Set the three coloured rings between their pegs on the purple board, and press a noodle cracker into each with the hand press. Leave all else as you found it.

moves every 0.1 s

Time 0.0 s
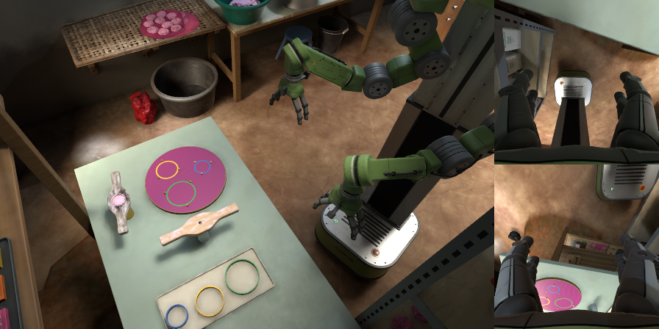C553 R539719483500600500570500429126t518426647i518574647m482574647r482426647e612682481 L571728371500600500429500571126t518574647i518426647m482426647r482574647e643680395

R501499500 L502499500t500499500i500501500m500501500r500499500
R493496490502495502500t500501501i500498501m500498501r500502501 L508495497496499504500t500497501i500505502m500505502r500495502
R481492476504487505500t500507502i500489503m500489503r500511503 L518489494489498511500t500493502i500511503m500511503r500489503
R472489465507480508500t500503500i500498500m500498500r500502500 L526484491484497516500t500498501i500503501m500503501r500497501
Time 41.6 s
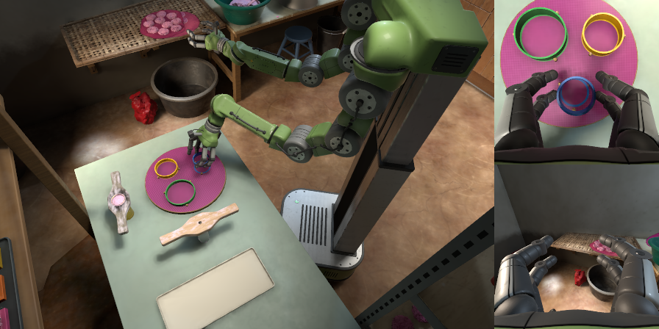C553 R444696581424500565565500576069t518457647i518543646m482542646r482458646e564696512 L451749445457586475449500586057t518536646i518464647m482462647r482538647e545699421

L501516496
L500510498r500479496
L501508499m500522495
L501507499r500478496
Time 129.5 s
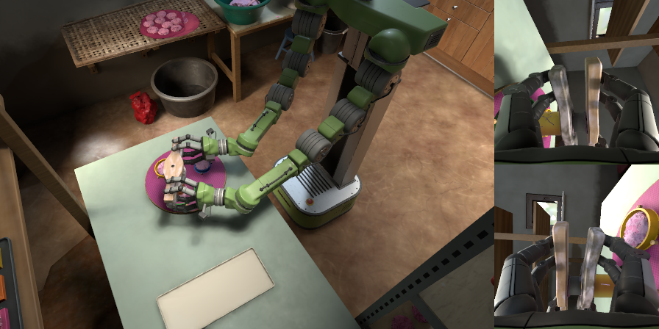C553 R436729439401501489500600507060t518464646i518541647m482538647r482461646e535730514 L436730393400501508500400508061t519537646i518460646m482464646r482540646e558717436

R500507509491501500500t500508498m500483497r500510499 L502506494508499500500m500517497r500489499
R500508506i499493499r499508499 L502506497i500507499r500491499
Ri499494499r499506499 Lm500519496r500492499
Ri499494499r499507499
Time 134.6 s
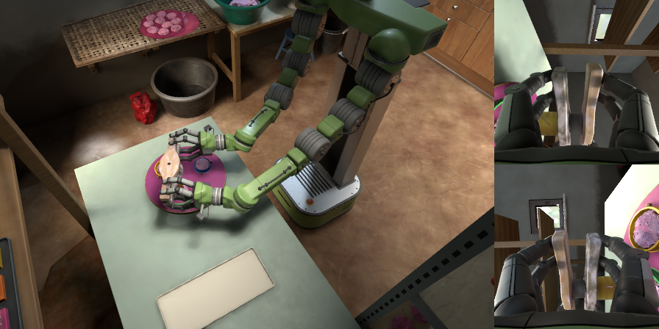C553 R434724441401500489500600499059t518463646i518539646m482539646r482464647e535730515 L435725391400500507500400500059t519537647i518462646m482462646r482537646e557714435

R500498497509500500500t500525493i500462489m500462489r500535489 L500498503490500500500t500475493i500537489m500537489r500464489
R500499494512500500500i500461488r500536488 L500497504487500500500t500475493i500539488m500537488r500463489
R500498493513500501500r500537488 L500498505486500500500i500539488r500463488
R500498492514500501500 L500499505486501500500
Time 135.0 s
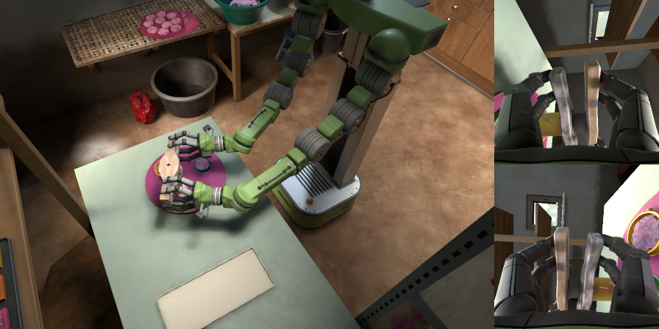C553 R433725439401501490500599511058t519466646i518541647m482537646r482462646e534728513 L434725390400501506500401512059t520534646i518459646m482464646r482538646e557714435

R500499492514499500500i500460488 L500499505485501500500t499478494
R501499491514499500500t499520494 L500498504485501499500
R502499491514499501500 L501499504485501499500
R504499490514499501500 L502499504486501500500
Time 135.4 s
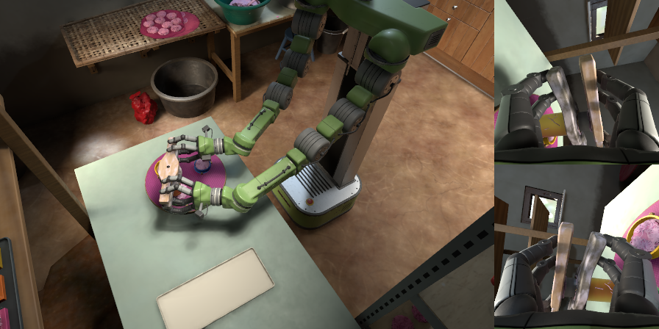C553 R433725436401502490500597524058t519469645i518544647m482535646r482461646e533725510 L434725390400502506499403524058t520531646i518457646m482466646r482540646e557714435

R505500491513499500500 L503499504486501500500t498482495m500533489
R505498491513500500500t499516496 L504499504486501500500
R506499492513500501500 L505499506486501499500
R507499493514499501500 L506499507486501499500
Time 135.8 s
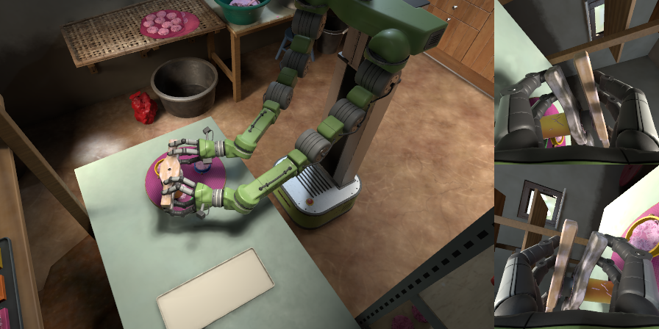C553 R434725433400503491500595532057t519472645i518545647m482533646r482460646e533723508 L436726388400503505499405533058t519529645i518455646m482467646r482542646e558716435

R508500494514499500500m500469490 L506499508486501500500
R508499495513499500500 L506499508486501500500
R508500496513499500500 L506499509486502500500t499486496m501530490
R508500497513499501500 L506499510486502499500
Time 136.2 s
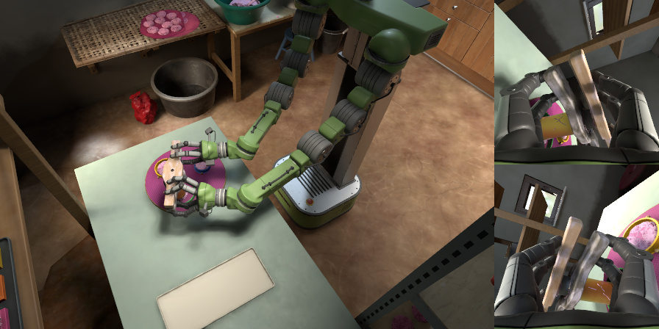C553 R437725432401504491500592538056t519474645i518546647m482532646r482459646e534722507 L438726389400503505499408539057t519527645i518454646m482469646r482542646e560718436

R508500498513499501500 L505500511486501499500
R507499499513499501500t499511497 L504499512486501500500
R506499499512499500500 L503499512487501500500t499489497m501528490
R504499498511499500500
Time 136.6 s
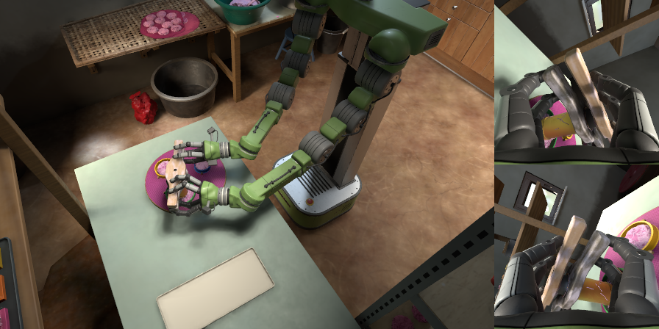C553 R439726432401504491500590543055t519475644i518547647m482530646r482459646e535723508 L440727390400504505499410543056t519525645i518453647m482470646r482543646e562721438

hold
L500498508
Rt500508498m501473491
R502498498508499501500t500507498i501456489m501476492r501539489 Lt499492498i501544489m501524492r501460490
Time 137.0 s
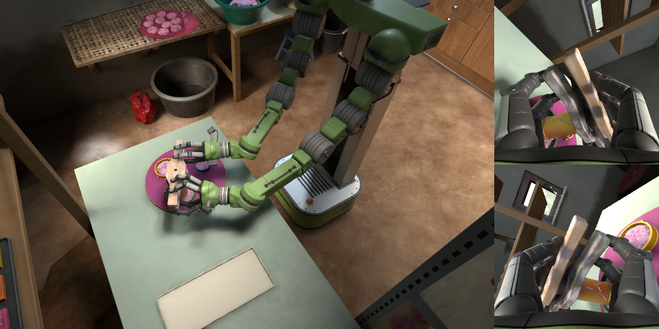C553 R439726432401504491500590544054t519476644i518547647m482530646r482459646e535723508 L440726390400504505498410544055t519525645i518454647m482471646r482542646e562721438

R502494500503499501500t499504499i501459491m501479494r501536491 L500494506496501500500t499495498i501541490m501521493r501463491
R502490501498499500500t499502500i501461492m501481495r501534492 L500490504502501500500t499497499i501539491m501518494r501465492
R502487503494499500500i501464492m501483495r501532492 L500488502506501500500t500497499i501536492m501517495r501468493
R502488504491500500500t500503499i501467493m501485496r501531493 L501487500509501500500t500497499i501533493m501514496r501469494
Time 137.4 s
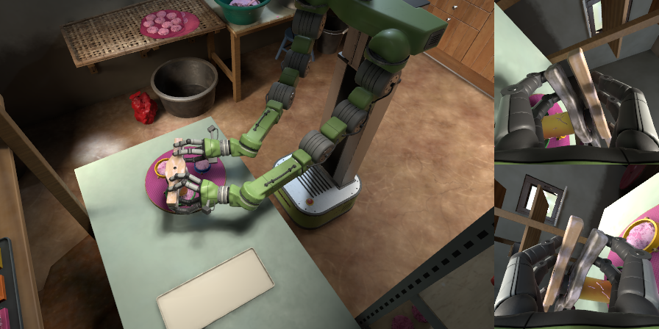C553 R439723433401503490499593536053t518473645i518542647m482529646r482460647e536724509 L440724390400503506499407536054t518528645i518458646m482472645r482542646e562719437

R501488506489500500500i501470494m501487497r501529494 L501488498511501500500t500495499i501530494m501512497r501470494
R501488506487500500500i501472494m501488497r501528494 L501488496512500500500i501529494m501512497r501472494
R501489507487500500500i501471493m501488497r501528493 L501488496512500500500i501528494r501472494
R500489508487500500500i501474494m501488497r501528493 L502488496512500500500i501527493m501512497r501472493
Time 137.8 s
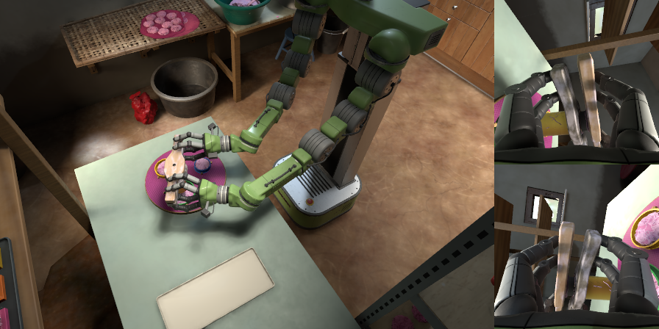C553 R439719434401502489500599517049t518470646i518536646m482530646r482464646e536725511 L440720389400502507499402518050t518530646i518464646m482471645r482537646e561716435

R500489509486500500500t500508498i501476494m501487497r501525494 L502488495513499501500i501525494
R500490509487500500500i501478494r501523494 L502489495513499500500i501523494r501476494
R500494507492501500500i501479495m501484496r501520495 L502493496508499500500t500491498i501521495m501515497r501478495
R500497506496501500500i501480495m501482496r501518496 Lr501481496
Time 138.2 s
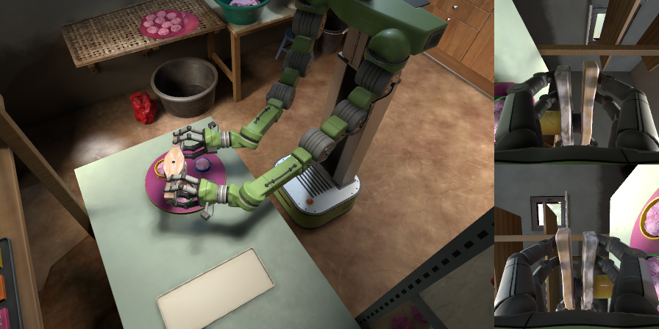C553 R439716436401500488500600501048t518469646i518533646m482533646r482469646e536727512 L440716388400501508500400501049t518532646i518467646m482468646r482532645e561713434

Ri501481495m501481496r501517496
hold
hold
R491500506500497500500 L502499501500495500500
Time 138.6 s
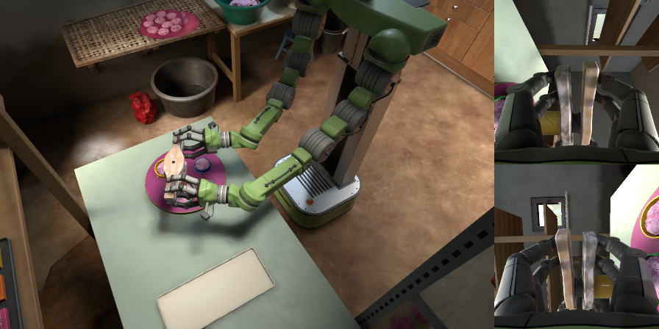C553 R439716436401500488500600500048t518468646i518533646m482534646r482469646e536727512 L440716387400500507500400501049t518532646i518467646m482468646r482532646e561713434

R479502509500490500500 L501501504500488500500
R470503511500485500500 L500502508500483500500
R467503512499483500500 L499501510500482500500
R467503510499482500500 L499502511500481501500
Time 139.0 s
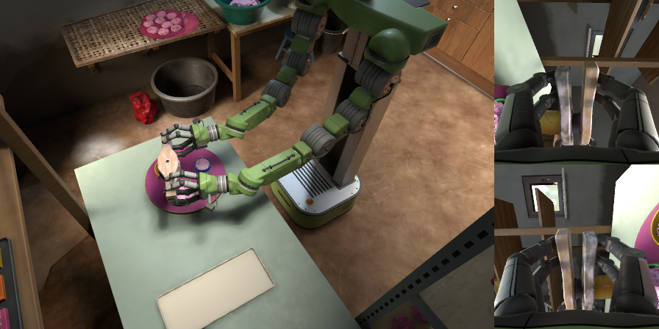C553 R427717438406500467500600500048t518468646i518533646m482533646r482469646e532730520 L439718390401501486499400501049t518532646i518467646m482467646r482532646e564719444

R468503508500482500500 L500502511500481501500
R476501507500487500500 L501501508500486501500
R488499506e492493506 L502498504500493501500e499498507
Re497496502
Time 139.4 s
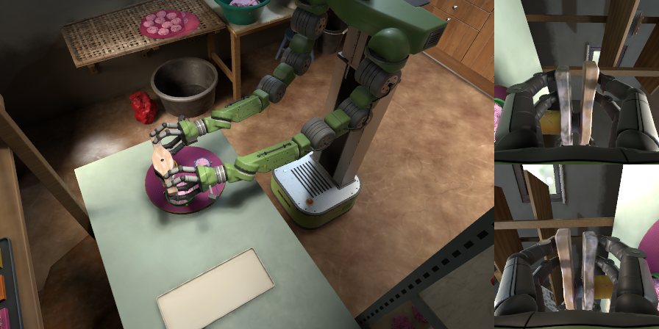C553 R420718438412500453500600500048t518468646i518533646m482533646r482469646e527729525 L438719393404500470500400501049t518532646i518467646m482467646r482532646e565719451

hold
L503499498500499500500
hold
hold
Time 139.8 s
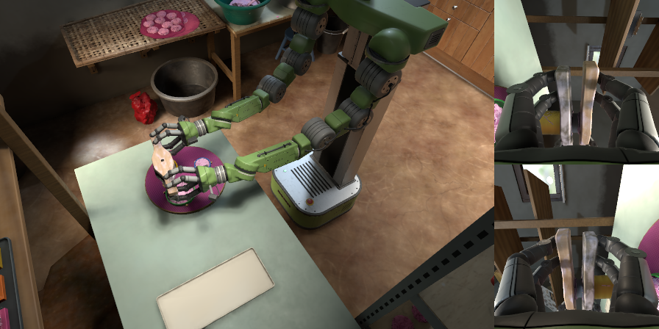C553 R420718438412500453500600500048t518468646i518533646m482533646r482469646e527728525 L438719393405500470499400501049t518532646i518467646m482467646r482532646e565719452

B501500500
B503500500
B504500500
B504500500
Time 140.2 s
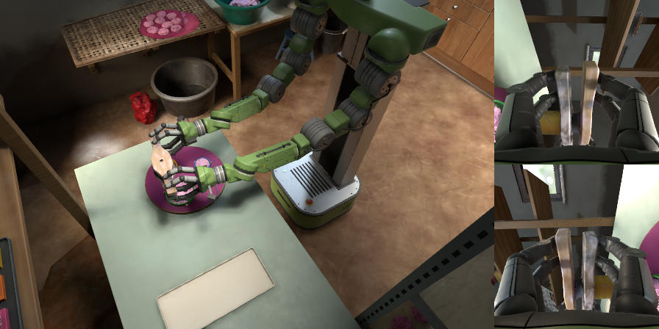C553 R419718437412500453500600500048t518468646i518533646m482533646r482469646e526728524 L437719393405500470499400501049t518532646i518467646m482467646r482532646e564719451

B505500500
B506500500
Lt501490498m500518496r500483496 B506500500
B507500500
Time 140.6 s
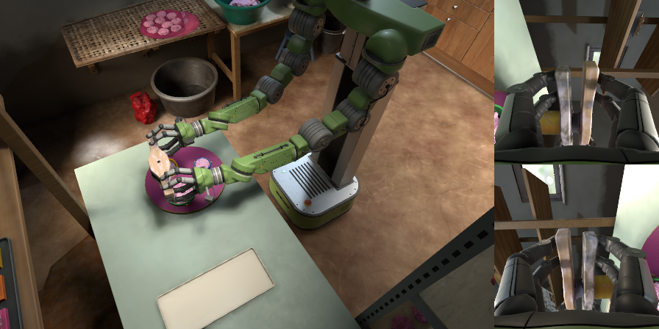C553 R417718436412500453500600500048t518468646i518533646m482533646r482469646e524728523 L435719391405500470499400501049t518532646i518467646m482467646r482532646e562719450

B508500500
B509500500
B509500500
B509501500
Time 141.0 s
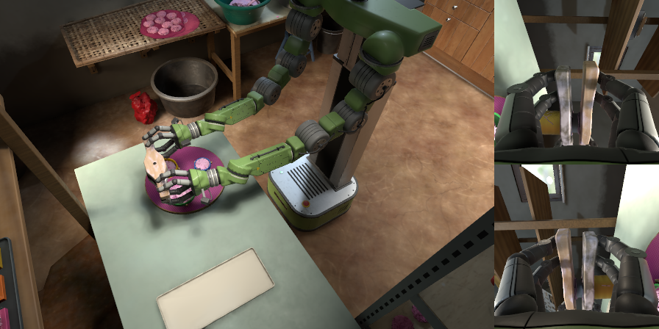C553 R413718434412500453500600500048t518468646i518533646m482533646r482469646e521728522 L432719390405500470499400501049t518532646i518467646m482467646r482532646e559719448

B510501499
B510500499
B511500500
B511500500
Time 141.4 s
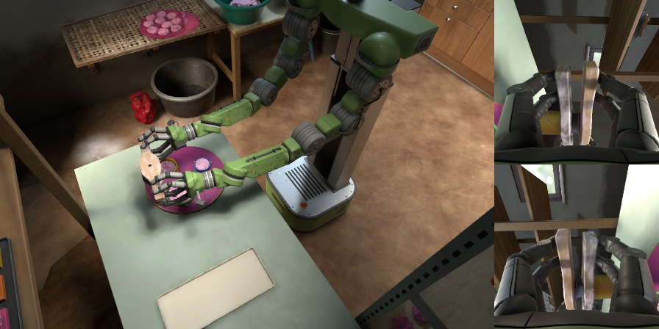C553 R410718432412500453500600500048t518468646i518533646m482533646r482469646e517728519 L428719387405500470499400501049t518532646i518467646m482467646r482532646e555719446

B511500500
B511500500
B511500500
B512500500
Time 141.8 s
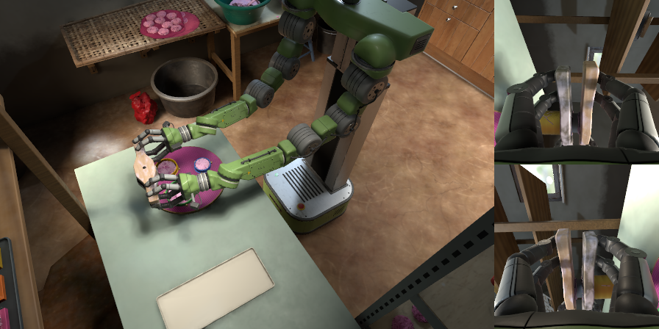C553 R406718430412500453500600500048t518468646i518533646m482533646r482469646e513728517 L424719385404500470499400501049t518532646i518467646m482467646r482532646e551719444

B511500500
B511500500
B511500499
B511501499
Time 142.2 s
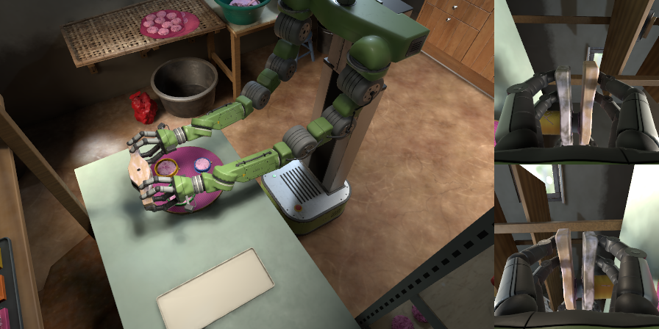C553 R402718428412500453500600500048t518468646i518533646m482533646r482469646e509728515 L420719383404500470499400501049t518532646i518467646m482467646r482532646e547719442

B510501500
B510500500
B509500500
B509500500
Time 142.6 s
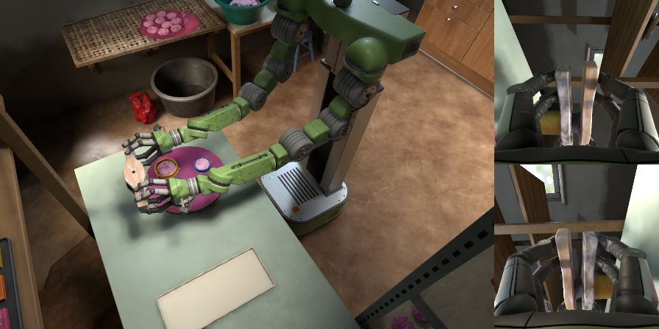C553 R398718426412500453500600500048t518468646i518533646m482533646r482469646e506728513 L416719381404500471499400501049t518532646i518467646m482467646r482532646e544719439

B508500500
B508500500
B507500500
B506500500
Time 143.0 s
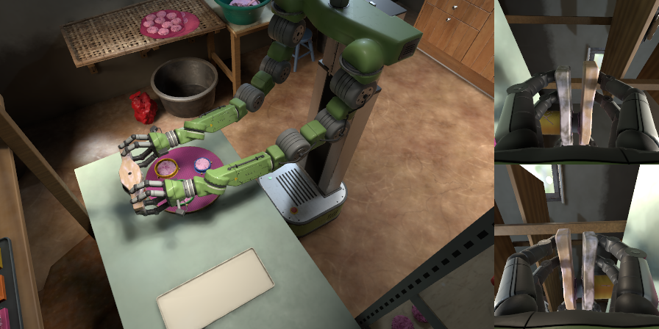C553 R395718424412500453500600500048t518468646i518533646m482533646r482469646e503728511 L414719379404500470499400501049t518532646i518467646m482467646r482532646e541719438

B505500500
B504500500
B504500500
B503500500
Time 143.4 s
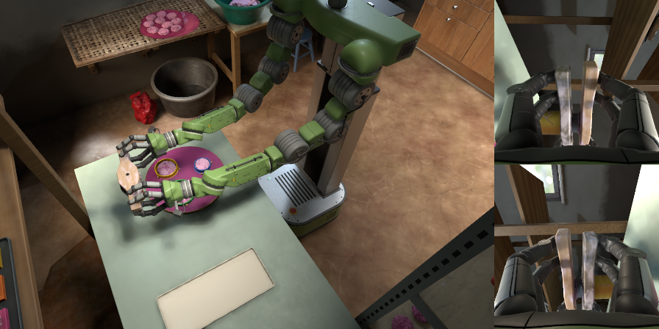C553 R394718423412500453500600500048t518468646i518533646m482533646r482469646e501728510 L412719379404500470499400501049t518532646i518467646m482467646r482532646e539719437

hold
B501500500
B504500500
B513500499
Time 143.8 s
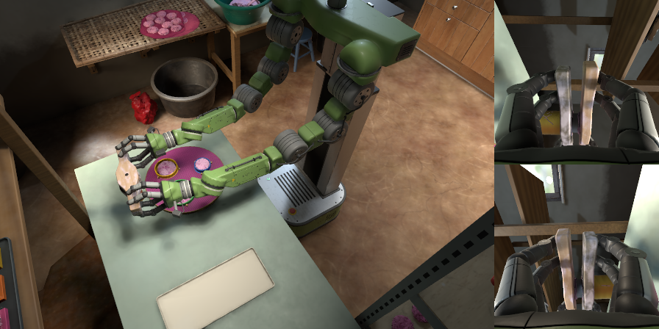C553 R393718423412500453500600500048t518468646i518533646m482533646r482469646e500728510 L412719378404500470500400501049t518532646i518467646m482467646r482532646e539719436

B525501499
B534501499
Re499501500 Le499495499 B536501500
B529500500
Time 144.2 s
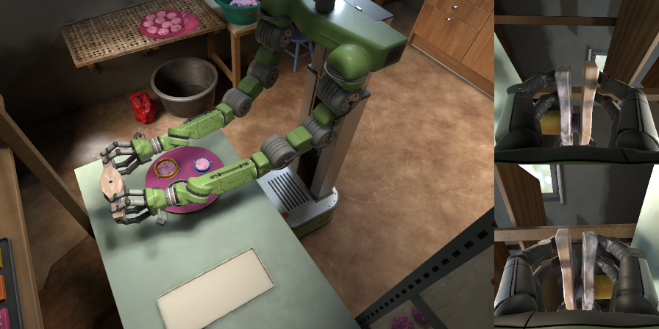C553 R380719416412501453501600500048t518468646i518533646m482533646r482469646e490728503 L399720371404501471499400500049t518532646i518467646m482467646r482532646e528718430

B517500500
hold
hold
hold
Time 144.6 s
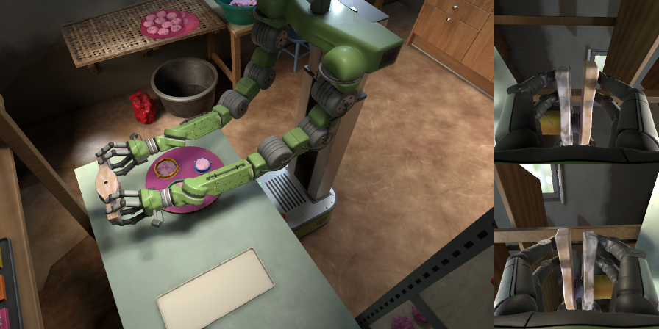C553 R380717416412500453500600500048t518468646i518533646m482533646r482469646e487729502 L398718371404500471500400501049t518532646i518467646m482467646r482532646e525717428

Ri500481496m500481495r500516497
hold
hold
hold
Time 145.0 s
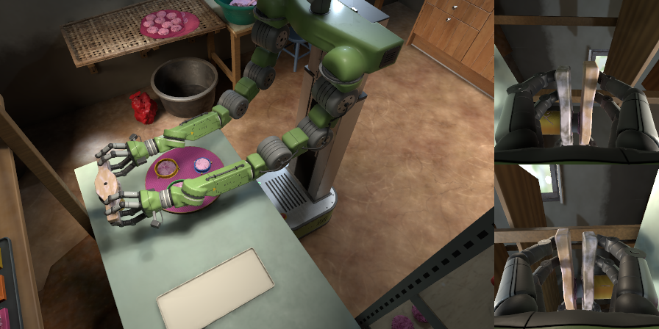C553 R379719415412501453501600500048t518468646i518533646m482533646r482468646e486729501 L397720370404501471499400501049t518532646i518467646m482467646r482532646e524717428

hold
hold
hold
R500499501501500500500 L500499501499500500500
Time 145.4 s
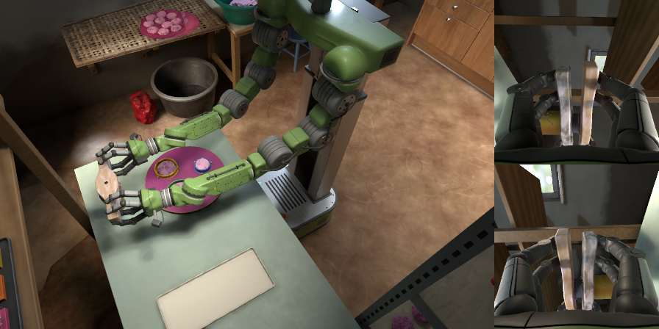C553 R379718415412500453500600500048t518468646i518533646m482533646r482468646e486729501 L397719370404500471499400501049t519532646i518467646m482467646r482532646e524717428

R500502501 L501501501
R501515505500501500500 L503513502500500500500
R502530508 L505527502501499501500
R502537508 L505534503
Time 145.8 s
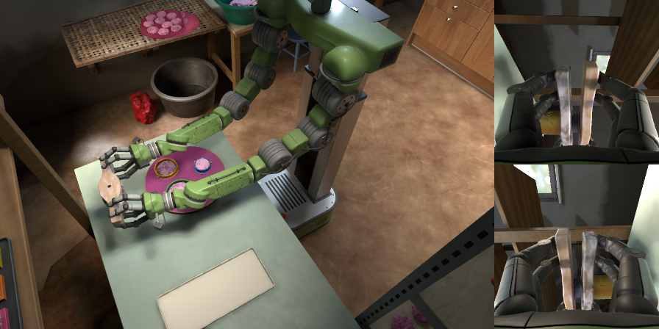C553 R380726416412500453500600500048t518468646i518533646m482533646r482468646e487732502 L398727371404500471500400500049t519532646i518467646m482468646r482532646e525722428

R501535507 L504533502
R501528506500501500500 L503526501
R501520505 L503517500
R500509504 L503507499
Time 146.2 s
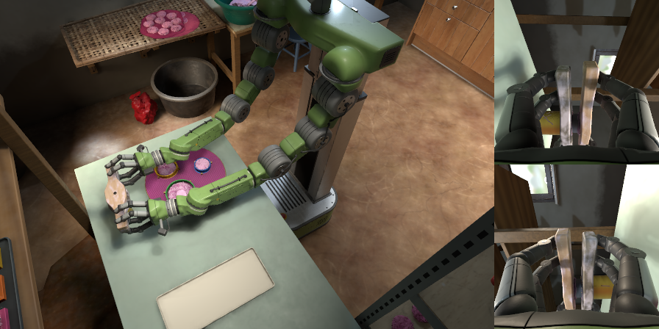C553 R380737417411500454500600500048t518468646i518533646m482533646r482468646e488737503 L398737372404500471500400501049t519532646i518467646m482468646r482532646e525731429

R500503504
hold
hold
R500500502500501500500t500508498i500487497m500487497r500513497 L502499500t500492498i499514496m499513497r499487497
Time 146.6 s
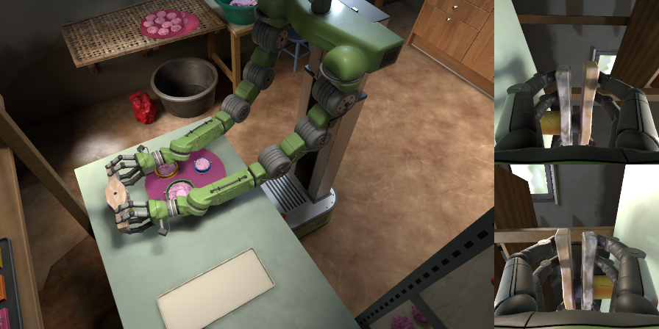C553 R380737417411500454500600500048t518468646i518533646m482533646r482468646e488737503 L398737372404500471500400501049t519532646i518467646m482468646r482532646e525732429

R501500501t500503499i500495499m500496499r500505499 L502499501t500497499i500505499m500505499r500496499
Rt500499500i500501500m500501500r500499500 L502499501501500500500t500501500i500499500m500499500r500501500
Rt500499500m500501500r500499500 Lt500501500i500499500m500499500r500501500
Rt500498500i500502500m500502500r500499500 Lt500502500i500498500m500499500r500502500
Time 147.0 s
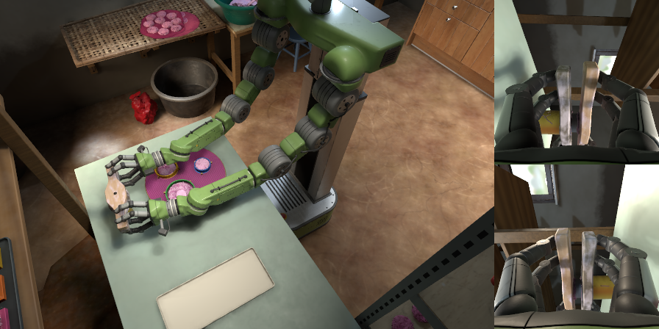C553 R380737417411500454500600500052t518466646i518534646m482534646r482466646e488737503 L398737372404500471500400500053t519534646i518465646m482465646r482534646e525731429

R501499501t500498500i500502500m500502500r500498500 Lt500502500i500498500m500498500r500502500
Rt500495500i500506500m500506500r500494500 Lt500506500i500495500m500495500r500506500
R502498502t500497500i500503500m500503500r500496500 L502499502t500503500i500497500m500497500r500503500
R511498505t500493500i500508500m500508500r500492500 L511499506t500508500i500493500m500492500r500508500
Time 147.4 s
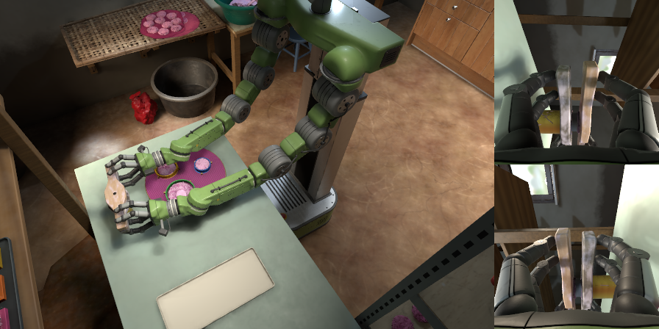C553 R380737417411500454500600500060t518462646i518538646m482538646r482461646e488737503 L399738372404500471500400500061t519538646i518462646m482462646r482538646e525731429

R521498509t500497501i500503501m500503501r500497501 L521498509t500503501i500497501m500497501r500503501
R525497510t500493501i500507501m500508501r500493501 L524495510t500507501i500492501m500492501r500508501
R522492509t500498500i500502500m500503500r500498500 L521491510t500502500i500497500m500498500r500503500
R514486504t500493500i500507500m500507500r500494500 L513486507t500507500i500493500m500493500r500507500
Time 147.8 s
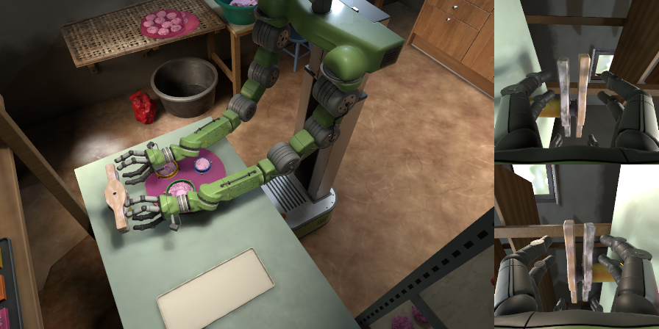C553 R390735421411500454500600500072t518456647i518544647m482545646r482456647e494740508 L408736376404500471500400500073t519544647i518455647m482456647r482544646e533732433

R508482500t500497500i500503500m500503500r500497500 L506482505t500503500i500497500m500497500r500503500
R505477498t500492500i500508500m500508500r500492500 L502478504t500508500i500492500m500492500r500508500
R505478499500501500500t500498500i500503500m500503500r500497500 L502477505t500502500i500497500m500497500r500503500
R506476499t500493500i500507500m500507500r500493500 L503476506t500507500i500493500m500493500r500508500
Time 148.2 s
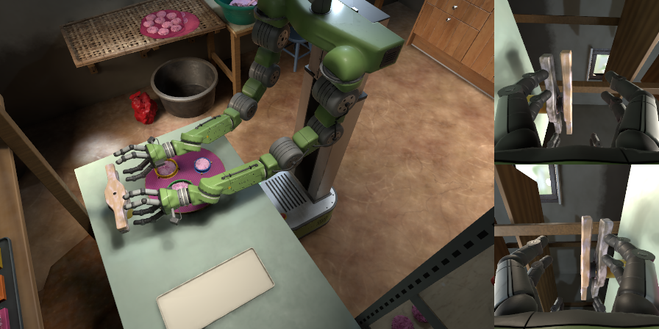C553 R392727420411500455500600500084t518449647i518550647m482551647r482450647e496738508 L409727377404500470500400500086t519551647i518449647m482449647r482550647e535727435

R506478499t500491500i500510500m500509500r500490500 L503478505t500509500i500490500m500490500r500510500
R504485499 L502486504500501500500i500491500m500491500
L501494502r500505500
hold
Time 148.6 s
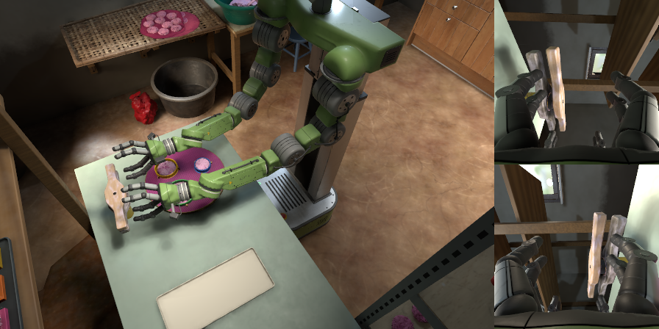C553 R393722419411500455500600500102t518441647i518560647m482559647r482441647e496737507 L409722378404500471500400500103t519559647i518440647m482440647r482560647e536723435

hold
hold
hold
R497497500t500495500i500504500m500505500r500496500 L497497500t500504500i500496500m500496500r500504500
R493496498 L493495498
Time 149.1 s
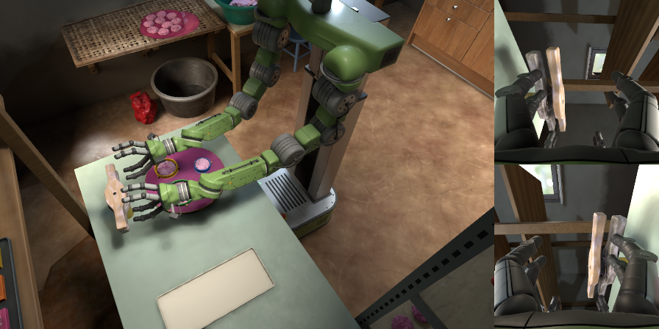C553 R392722419411500455500600500105t518439647i518561647m482560647r482440647e495736507 L409722378404500471500400500106t519561647i518439647m482439647r482561647e536723435

R489497497 L489496497
R488499496m500501500 L488498496
R488499496 L488499496
R488498496 L488498496
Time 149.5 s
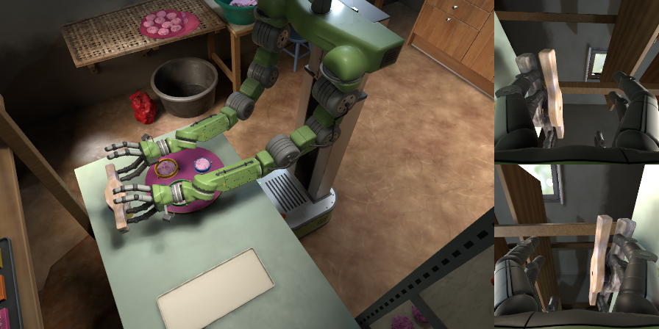C553 R387721417411500455500600500112t518435647i518563647m482564647r482437647e492734504 L404721376404500471500400500112t519564647i518436647m482437647r482563647e531721433

R488498496 L488498496
R489499496 L489498496
L494499498
R498499500
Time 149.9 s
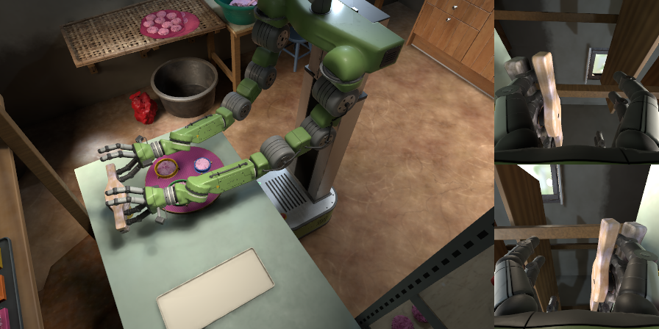C553 R383721415411500455500600500112t518435647i518564647m482564647r482437647e489732502 L399721374404500471500400500112t519564647i518436647m482436647r482563647e527720431

hold
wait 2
R501499501
hold
R501499500
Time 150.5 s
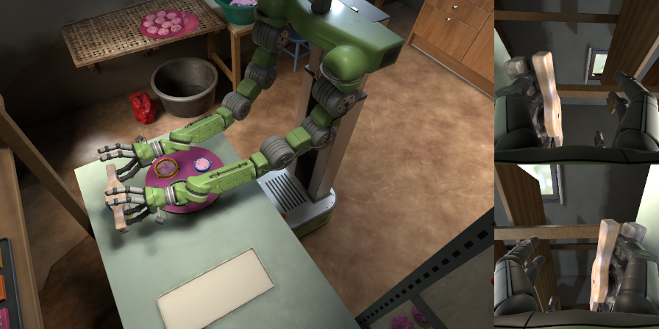C553 R383721415411500455500600500112t518435647i518563647m482564647r482437647e489732502 L399721374404500471500400500112t519564647i518436647m482436647r482563647e527720431

L501499501
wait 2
Rt500504500i500499500m500498500r500501500 Lt500497500i500502500m500502500r500498500
R501498500i500497501m500496501r500503501 L500498500i500503501m500504501r500496501
R500498500t500513501i500484502m500483502r500516502 Lt500488501i500517502m500517502r500483502
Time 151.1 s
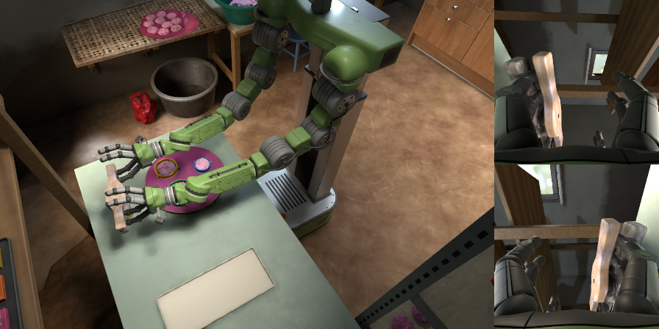C553 R383721415411500455500600500107t518439647i518562647m482562647r482438648e489732502 L399721374404500471500400500108t519561647i518438647m482438647r482561647e527720430

Rt500517502i500475502m500475502r500524502 L500497500t500484501i500524502m500525502r500476502
R500497501t500522501i500466500m500466500r500533500 Lt500478501i500534500m500534500r500467500
R500496501t500520499i500469497m500469497r500531497 L500496501t500480500i500531498m500532498r500470498
Rt500516498i500472493m500472493r500527493 Lt500484499i500527494m500528494r500474494
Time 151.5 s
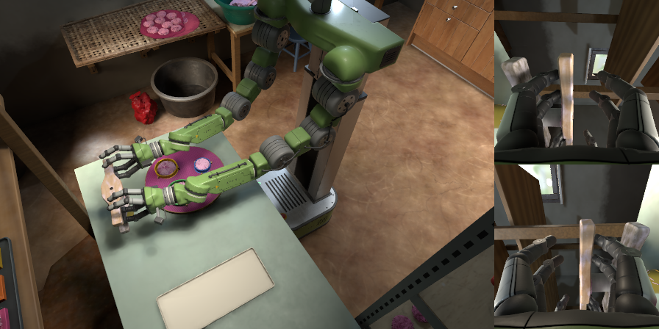C553 R382721415411500455500600500046t518464648i518527647m482527647r482474647e488731501 L398721374404500471500400500048t519536648i518472648m482473648r482526648e526720430

Rt500486498i500524497m500525498r500478498 L501498501t500514499i500476498m500476498r500523499
Ri500537499m500538499 Lt500519499i500466499m500463498
Rt500502500i500518501m500520501r500489501 Lt500497498i500491500m500483500r500509500
Rt500507500i500504499m500504499r500501500 L501498501t500491499i500504499m500497498r500497499
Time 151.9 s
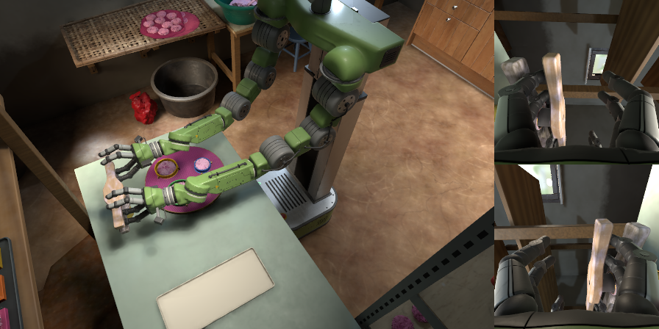C553 R382721415411500455500600500076t518458647i518550646m482551646r482458647e488731501 L399721374404500471500400500073t519542647i518453647m482451646r482541647e526720430

R501498501t500502500i500500499m500498500r500500499 Lt500497499i500506499m500504499r500499499
Rt500490500i500507499r500491500 L501497501t500510500i500495499m500497500r500510500
Rm500501500 Lt500510500i500493499m500498501
Ri500501500m500499500 Li500495500
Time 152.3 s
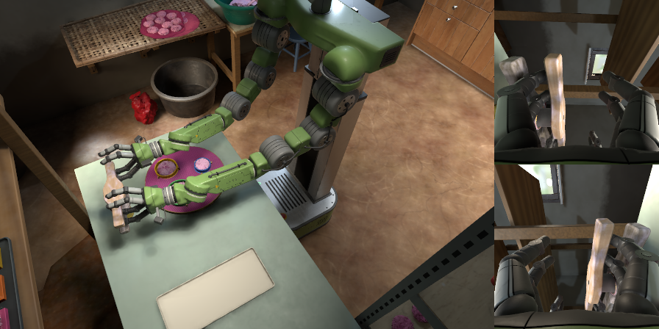C553 R382720415411500455500600500087t518452647i518555646m482552646r482453647e488731501 L399720374404500471500400500082t519548647i518450646m482450646r482547647e526720430

Ri500496501m500497500 Li500497500
Ri500495501 Li500500501
Rt500504500i500493501m500499501r500503500 Lt500499500i500502501m500501500
R501497501i500494500m500500501 Lt500492499i500512500m500511500r500490499
